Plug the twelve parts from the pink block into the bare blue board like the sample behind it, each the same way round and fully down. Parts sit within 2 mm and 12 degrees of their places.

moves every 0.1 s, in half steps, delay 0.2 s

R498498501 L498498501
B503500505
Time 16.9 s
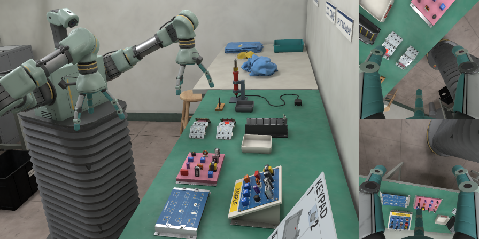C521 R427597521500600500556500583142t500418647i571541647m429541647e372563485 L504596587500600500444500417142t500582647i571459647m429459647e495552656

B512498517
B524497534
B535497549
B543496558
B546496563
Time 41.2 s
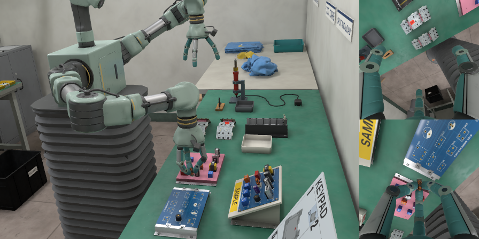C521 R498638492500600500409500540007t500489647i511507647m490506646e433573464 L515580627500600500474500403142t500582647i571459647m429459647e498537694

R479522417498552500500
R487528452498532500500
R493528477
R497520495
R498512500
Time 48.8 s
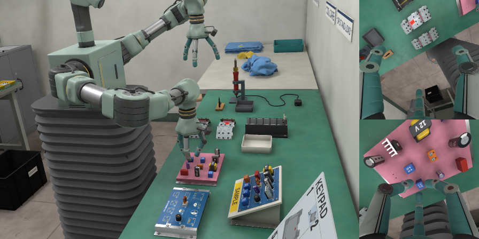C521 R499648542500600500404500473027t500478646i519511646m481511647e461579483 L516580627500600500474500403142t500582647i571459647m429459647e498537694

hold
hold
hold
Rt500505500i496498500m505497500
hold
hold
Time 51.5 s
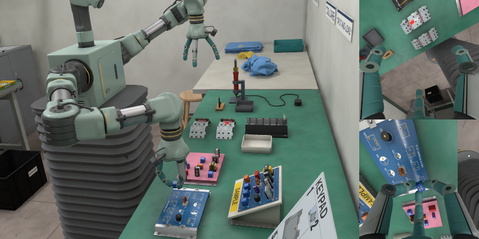C521 R486641481500600500462500593018t500483647i515509646m485508646e419578459 L515580627500600500474500403142t500582647i571459647m429459647e498537694

R494520485e500502500
R498516498498502500500
R498508502
hold
Rm503500500
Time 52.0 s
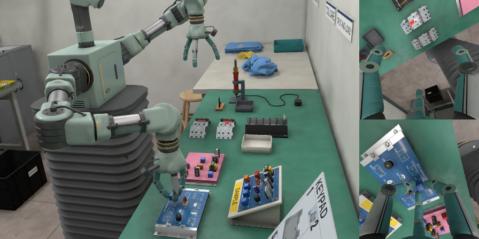C521 R485645475500600500474500597018t500483647i515509646m485508646e417578459 L516580627500600500474500403142t500582647i571459647m429459647e498537694

R498498502
hold
hold
hold
hold
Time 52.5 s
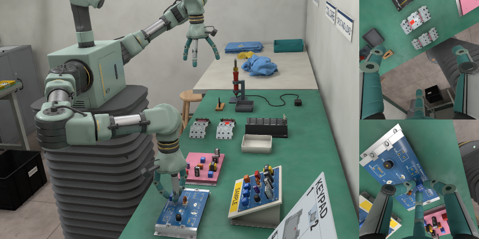C521 R485645476500600500474500596018t500483646i515509646m486509647e417578459 L515580627500600500474500403142t500582647i571459647m429459647e498537694

R499496504
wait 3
Rm503498498
hold
hold
R500498502
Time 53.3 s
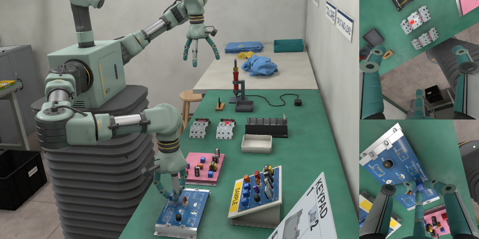C521 R485645476500600500474500596018t500483646i515509646m486508647e417578459 L515580627500600500474500403142t500582647i571459647m429459647e498537694

R503500503
R501504504
R501504504
R498506502
R498506502
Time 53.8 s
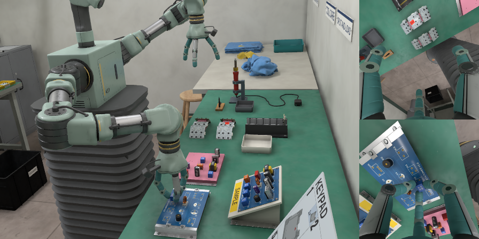C521 R486646476500600500474500596018t500483646i515509646m486508647e418579459 L516580627500600500474500403142t500582647i571459647m429459647e498537694

R498506500
R498504500
R498504500
R498504502
R498504502
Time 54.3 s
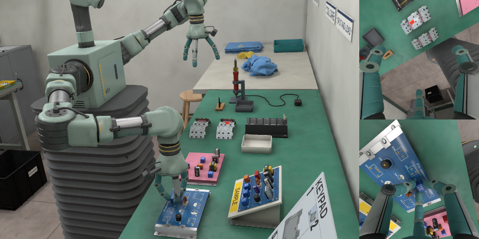C521 R486647476500600500474500596018t500483646i515509646m486508647e418580459 L515580627500600500474500403142t500582647i571459647m429459647e498537694

R498504502
hold
hold
hold
Rt500501500i499499500m501500500
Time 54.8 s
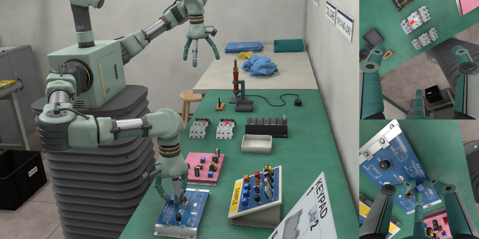C521 R486648476500600500474500596020t500482647i516509646m485509647e418580459 L516580627500600500474500403142t500582647i571459647m429459647e498537694

Rt500501500i499500500m500500501
R498496502t500498500i501501500m499501500
Rt500497500i502502500m497501500
R498492502i503502500
R498486500t500498500i502501500m498501500
R498474500i501500500m498501500
R498462502500498500500t500499500m499501500
R509458514500484500500
R521460528500466500500
R538472549500440500500
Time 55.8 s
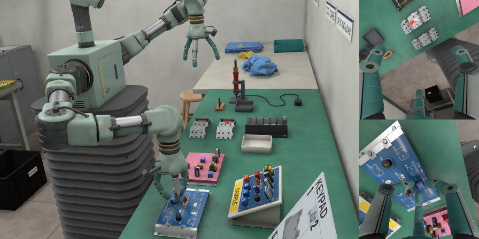C521 R486644476500600500473500596025t500480647i519511646m482510647e418578459 L515580627500600500474500403142t500582647i571459647m429459647e498537694

R550484567500420500500
R562492582500402500500
R570496591500390500500
R573496596500382498500
R576498598500380498500
